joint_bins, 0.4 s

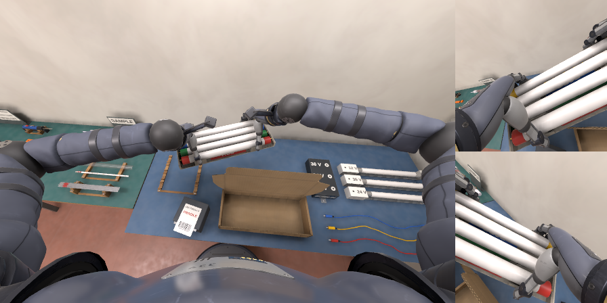R joints 76 44 -89 111 54 -57 63, 535 -82 1109, -10 18 -98, 96 28 -5, 96, tips 15 -25 116, 21 119 115, 4 119 117, -12 114 117, -29 112 96. L joints 65 44 -82 127 34 -87 101, 479 112 1107, 2 -21 -98, -96 -27 4, 96, tips 16 25 117, 21 -118 116, 4 -119 118, -13 -113 118, -28 -111 98. Torso joints 893. Base. Head 0 56. Camera 129 2 1592, 56 0 -83, 0 -100 0

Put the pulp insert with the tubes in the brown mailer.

127 125 128 123 128 128 129 255 128 128 128 128 128 128 128 128 128 128 128 128 128 128 128 128 129 128 124 129 132 125 255 128 128 128 128 128 128 128 128 128 128 128 128 128 128 128 128 78 133 88 128 128
